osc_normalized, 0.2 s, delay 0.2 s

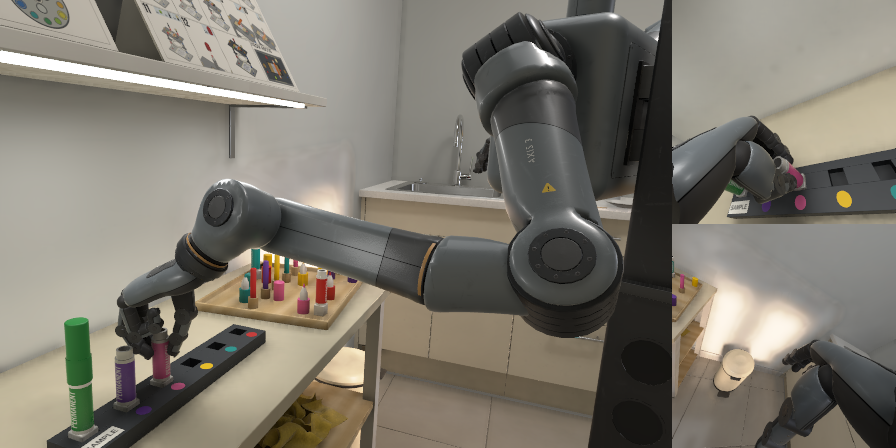R 380 -425 282, 0 -1 -100, 100 -1 0, 96, tips 17 -13 122, 29 106 123, 6 107 125, -18 107 121. L 346 552 76, 11 -6 -99, -71 -70 -4, 12, tips 16 -30 124, 25 -58 125, 6 -59 124, -14 -43 56. Base. Camera -230 813 358, 69 -70 -18, -71 -71 4

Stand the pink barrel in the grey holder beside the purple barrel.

[0.000, 0.000, 0.000, 0.000, 0.000, 0.000, -1.00, 0.000, 0.000, 0.000, 0.000, 0.000, 0.000, 0.000, 0.000, 0.000, 0.000, 0.000, 0.000, -0.001, 0.000, 0.013, 0.000, 0.000, 0.000, 0.61, -0.001, 0.013, -0.003, 0.001, -0.014, 0.001, 0.000, -0.014, 0.001, 0.000, 0.000, 0.000, 0.000, 0.000, 0.000]
